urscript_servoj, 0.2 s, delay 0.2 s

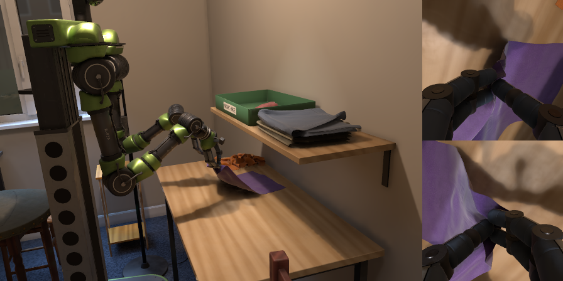R joints -23 -1 124 12 -72 156, 496 -26 169, 25 4 -97, -67 -71 -20, 0, tips 0 -7 146, 12 4 147, -12 4 147. L joints -17 -10 133 -30 -77 -145, 466 174 169, 25 4 -97, 90 37 24, 0, tips 0 8 145, 12 -4 147, -12 -6 147. Torso joints 608. Base. Camera 322 -1433 670, 11 96 -27, 99 -13 -6
servoj([-0.4078, -0.0109, 2.1646, 0.2172, -1.2642, 2.7235]) # right
rq_move(255) # right
set_thumb([0.000, -0.007, 0.146]) # right
set_index([0.012, 0.004, 0.147]) # right
set_middle([-0.012, 0.004, 0.147]) # right
servoj([-0.2980, -0.1784, 2.3249, -0.5153, -1.3369, -2.5341]) # left
rq_move(255) # left
set_thumb([0.000, 0.008, 0.145]) # left
set_index([0.012, -0.004, 0.147]) # left
set_middle([-0.012, -0.006, 0.147]) # left
set_torso([0.608])
set_base([0.000, 0.000, 0.0000])

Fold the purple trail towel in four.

servoj([-0.3197, 0.0061, 2.2890, 0.2571, -1.4114, 2.7135]) # right
set_thumb([0.000, 0.006, 0.139]) # right
set_index([0.012, -0.007, 0.141]) # right
set_middle([-0.012, -0.009, 0.141]) # right
servoj([-0.4072, -0.0936, 2.3895, -0.5791, -1.5132, -2.5380]) # left
set_thumb([0.000, -0.006, 0.139]) # left
set_index([0.012, 0.007, 0.142]) # left
set_middle([-0.012, 0.006, 0.141]) # left
set_base([0.000, 0.000, 0.0001])
